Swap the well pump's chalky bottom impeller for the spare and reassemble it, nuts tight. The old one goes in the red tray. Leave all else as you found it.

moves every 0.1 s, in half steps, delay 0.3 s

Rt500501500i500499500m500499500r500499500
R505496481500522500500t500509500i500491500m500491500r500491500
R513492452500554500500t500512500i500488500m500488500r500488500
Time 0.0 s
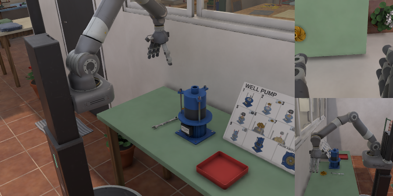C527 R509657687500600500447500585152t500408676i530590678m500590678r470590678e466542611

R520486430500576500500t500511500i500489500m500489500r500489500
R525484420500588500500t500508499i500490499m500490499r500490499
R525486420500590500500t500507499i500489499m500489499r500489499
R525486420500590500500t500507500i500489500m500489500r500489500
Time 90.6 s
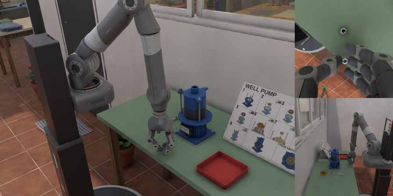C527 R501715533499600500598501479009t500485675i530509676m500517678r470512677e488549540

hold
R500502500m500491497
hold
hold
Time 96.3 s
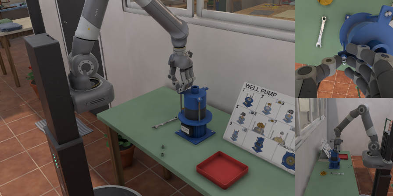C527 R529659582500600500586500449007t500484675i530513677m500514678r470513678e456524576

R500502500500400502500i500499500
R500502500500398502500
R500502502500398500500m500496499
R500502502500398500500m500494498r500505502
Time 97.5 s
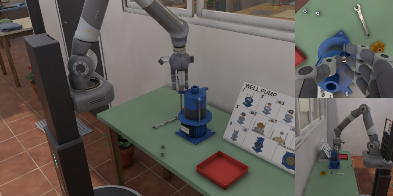C527 R530658582500600499478501598006t500485675i530512678m500514678r470512677e457524566

R498502498500442500500
hold
R500502498500498500500
hold
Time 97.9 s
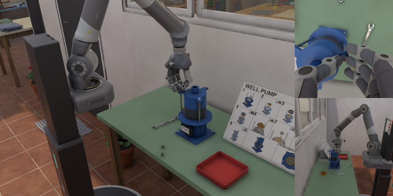C527 R529658582500600500424500566006t500485675i530512678m500514678r470512677e458524564

hold
R498502498500504500500m500497499
R500502498500508500500t500501500m500499500
R500500498500518500500t500499500i500501500m500501500r500501500
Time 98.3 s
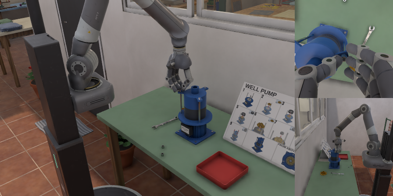C527 R530658582500600500423500564006t500485675i530512678m500514678r470512677e458524563

R500498498500534502500t500498500i500503500m500502500r500503500
R498494498500562500500t500496500i500504500m500503500r500504500
R500492500500588500500t500496500i500504500m500504500r500504500
R500494500500600500500t500496500i500504500r500504500
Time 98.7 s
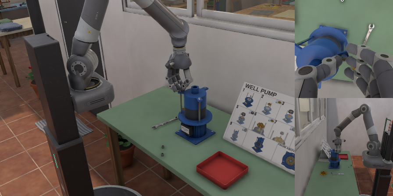C527 R529658582500600500433500575008t500484675i530513678m500516679r470513677e457524564

R500498500500602500500r500503501
R500500500498602500500t500498501i500503501r500503501
R500500500498602500500
R500500500500602500500
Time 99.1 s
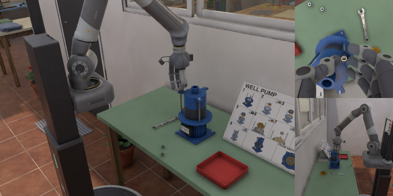C527 R529657582500600500509500600016t500480675i530518678m500519679r470518678e456523567

R500500500500602500500t500499500
R500500500500602498500
R500500502500600498500
R500498500500600500500
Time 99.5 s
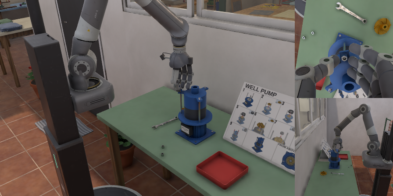C527 R529657582499600500577501564018t500479676i530519678m500520679r470519678e456523570

R500500498500602500500
R500502500500602500500
R500500502500602500500
R500500500500602500500
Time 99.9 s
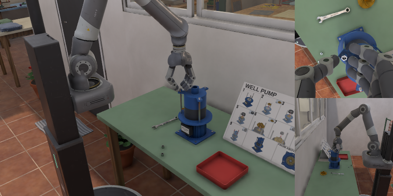C527 R529657582500600500600500502018t500478676i530519678m500520679r470519678e455523573

R500500500500602500500
R500500500500600500500
R500500500500600498500
R500502500498602500500i500501500
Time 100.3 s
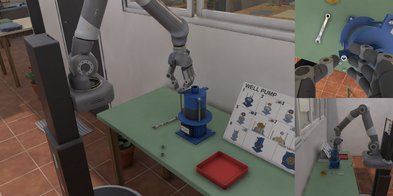C527 R529657582499600500565500424018t500478676i530519678m500520679r470519678e455524576

R500502500500602500500
R500500500500602500500
R498498500500604500500e498502512
R500500500498606500500
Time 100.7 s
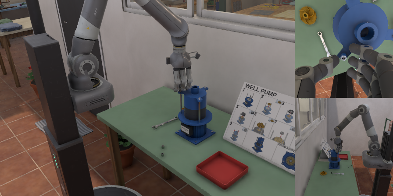C527 R530657582500600500502500400018t500478676i530519678m500520679r470519678e454524580

R500504500498606500500
R500506500500606498500
R500508500500606498500
R500508500500598500500
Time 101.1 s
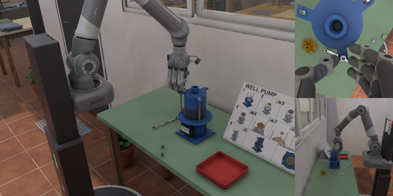C527 R529657582499600500429499429018t500478676i530519678m500520679r470519678e454525584

R500506502500562500500
R500502500
hold
hold
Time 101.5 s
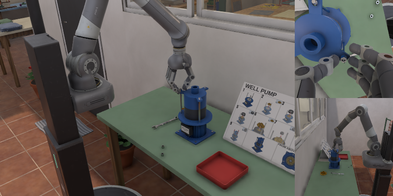C527 R529659582500600500401500489018t500478676i530519678m500520679r470519678e454526590

R500500500500498500500t500504500i500495500m500495500r500496500
R500500500500494500500t500505500m500494500r500495500
R500500500500486500500i500495500m500494500r500495500
R500500500500474500500t500505500i500496500m500496499r500496500
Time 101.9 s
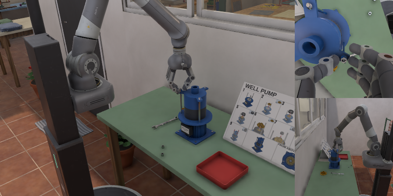C527 R529659582500600500401500489017t500479676i530519678m500519679r470519678e454526590

R500500500500442500500t500501499i500499499r500500499
R500500500500410500500t500504498i500498499m500496498r500499499
R500500500500396500500t500506497i500498499m500495498r500498499
R500500500500392500500i500498499
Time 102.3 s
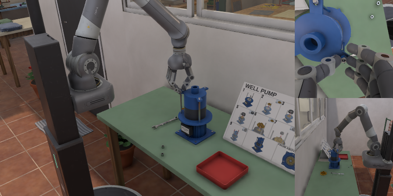C527 R529659582500600500406500465009t500483676i530514678m500515679r470514678e454526588

R500498500500392502500i500498499m500495498
R500498500500392502500t500506498m500494498
R500500500500396500500r500499500
R498500500500398500500i500499500
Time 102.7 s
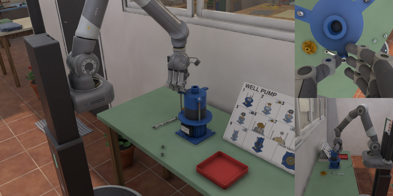C527 R529659582499600500471499404008t500484675i530512677m500515678r470512677e455525583

R498500498500398500500
R500500498500398500500
R500500498502398502500m500493497
R500500498500396502500m500493498r500499500
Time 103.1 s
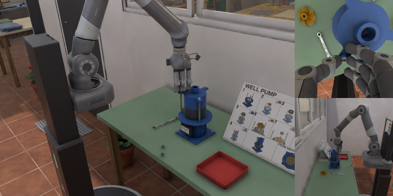C527 R529659582500600499539499408007t500484675i530510676m500515679r470511677e455524578

R500500500500396500500
R500500500500398500500
R500500498500398502500
R500500498500398502500i500499500
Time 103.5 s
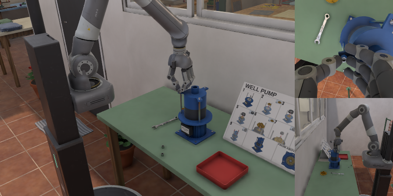C527 R529659582500600499596500472007t500484675i530510677m500515679r470511677e456524575

R500500500500398500500
R500500500500398500500
R500500500500398502500m500492497
R500502500500398502500
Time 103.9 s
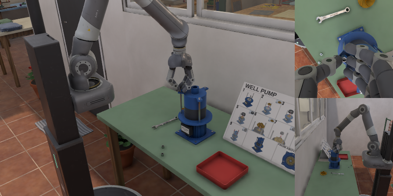C527 R529659582500600499592500539007t500485675i530510677m500515679r470510677e456524571

R500502500500398500500
R500500500500398500500
R500500500500398502500
R500502498500398502500
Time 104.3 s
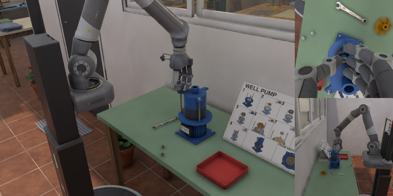C527 R529659582500600499537501593007t500485675i530509676m500515679r470510677e457524568

R500502498502398500500
R500500500502398500500
R500500500500404500500
R500502500500440500500
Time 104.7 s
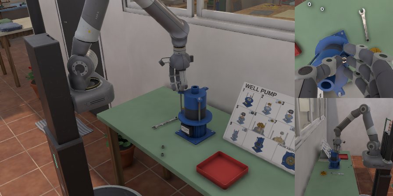C527 R529659582500600500461500592007t500485675i530509676m500515679r470510677e457524565

hold
hold
hold
Rt500502500m500496499
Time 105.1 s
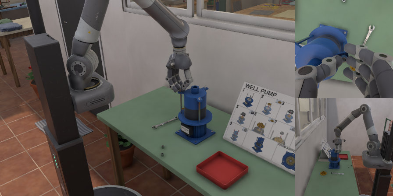C527 R529658582500600500424500565007t500485675i530509676m500515679r470510677e458524563

R500500498500506500500t500499500m500499500
R500498500500518500500t500498500i500502500m500502500r500502500
R500496500500532500500t500497500i500503500m500503500r500503500
R500492500500562500500t500496500i500505500m500504499r500505500
R500492500500590500500i500505500m500504500r500505500
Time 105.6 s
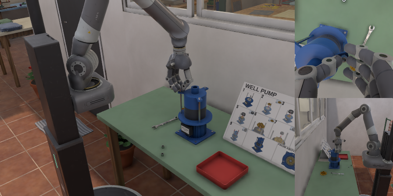C527 R529658582500600500426500568008t500484675i530509676m500516679r470510677e457524563

R500494500500600500500i500506501r500506501
R500498500498600500500t500498500i500505501m500501499
R500500500500600500500t500498501i500504501m500500499r500503501
R500500500500600500500i500503501r500502501
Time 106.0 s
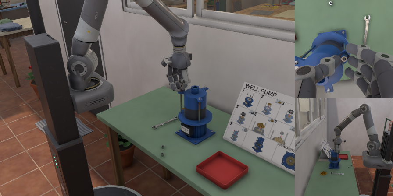C527 R529657582500600500471500596016t500481675i530514676m500520679r470515677e456523566

R500500500500600500500
R500500500500600500500r500501500
R500500500500600500500
R500500500500598500500e499500506
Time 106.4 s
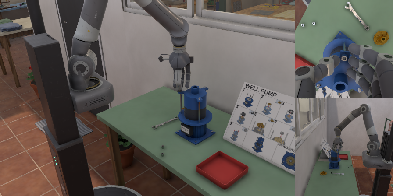C527 R529657582500600500545500589018t500479676i530519678m500520678r470519678e456523569

R500500500498598500500
R500500500498600500500
R500502500500602500500
R500500500500602498500
